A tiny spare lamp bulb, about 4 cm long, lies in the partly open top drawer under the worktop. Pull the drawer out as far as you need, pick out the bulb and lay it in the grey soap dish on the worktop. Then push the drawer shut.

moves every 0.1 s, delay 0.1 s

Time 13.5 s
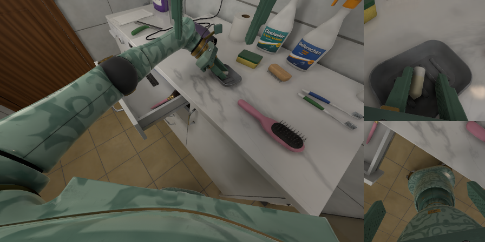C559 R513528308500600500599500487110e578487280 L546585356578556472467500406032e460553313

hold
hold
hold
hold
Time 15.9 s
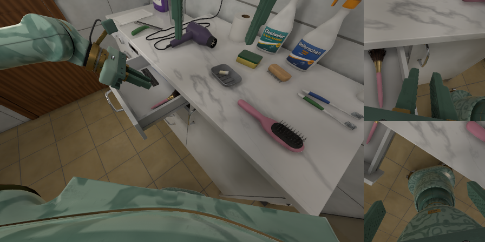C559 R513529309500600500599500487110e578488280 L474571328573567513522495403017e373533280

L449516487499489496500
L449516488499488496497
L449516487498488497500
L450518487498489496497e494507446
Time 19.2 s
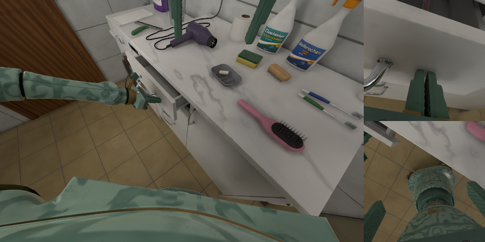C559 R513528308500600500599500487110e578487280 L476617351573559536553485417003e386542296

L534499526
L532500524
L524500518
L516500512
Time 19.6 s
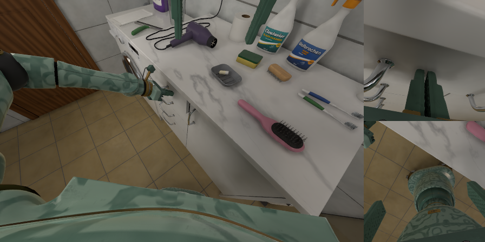C559 R513528308500600500599500487110e578487280 L490617362573558536553485417003e400543307

L510499508
L507499505
L507499506501500500500
hold
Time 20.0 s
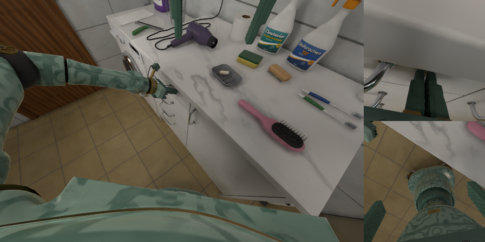C559 R513528308500600500599500487110e579488281 L494617365572559536553485417003e405544310

hold
L508499506
hold
L507499505
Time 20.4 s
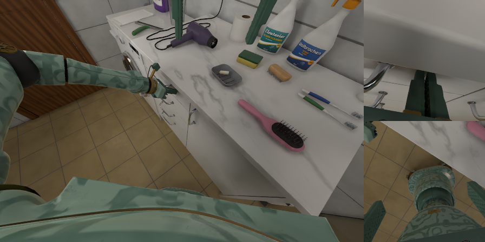C559 R513528309500600500599500487110e579488281 L493617365572559536553485417003e406543310

L501498501
R501500501 L493497495
L479495485
R499499498 L466494475
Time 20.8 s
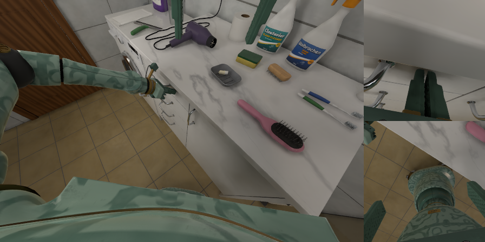C559 R513528308500600500599500487110e578487280 L490616362572559536553486417003e403542308

R498499498 L460493472
L463494473500501500540
L473495479499501500540
L483497485499501500540
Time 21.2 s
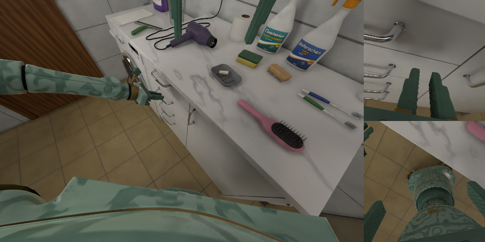C559 R513528308500600500599500487110e578487280 L475614352572559537554486417030e388539298

L492498492500500500537
hold
L499500499
hold
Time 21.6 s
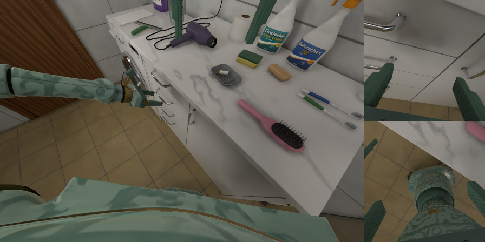C559 R513528308500600500599500487110e578487280 L472613349572559537553486417080e384539294

hold
hold
hold
hold
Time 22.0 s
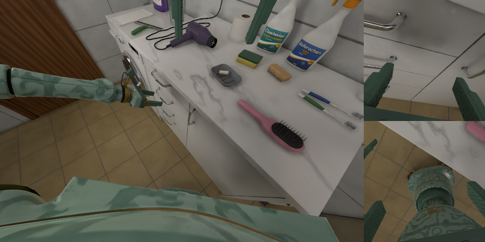C559 R513528308500600500599500487110e578487280 L471613349572559536553486417080e384539294

hold
hold
hold
hold
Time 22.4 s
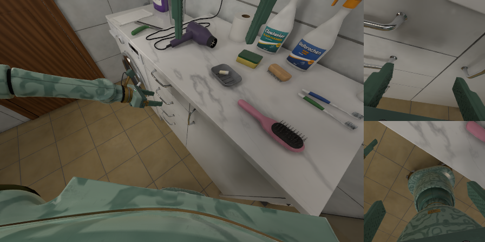C559 R513528308500600500599500487110e578487280 L471613349572559536553486417080e384539294

done
